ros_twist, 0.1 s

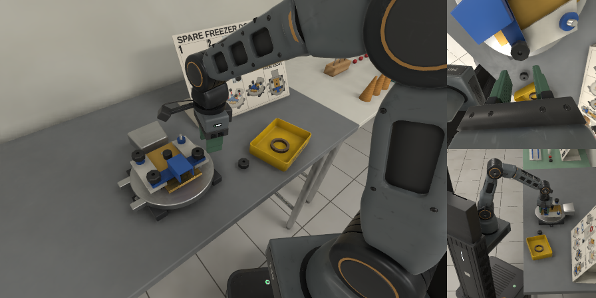R 298 -314 131, 1 0 -100, 28 -96 1, 40. Base. Camera 311 108 529, -8 -70 -71, -100 9 2

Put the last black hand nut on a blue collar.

twist: {linear: {x: -0.118, y: -0.027, z: -0.056}, angular: {x: -0.07, y: -0.01, z: 2.04}}
gripper: {position: 0.040}
cmd_vel: {linear: {x: 0.000, y: 0.000}, angular: {z: 0.00}}
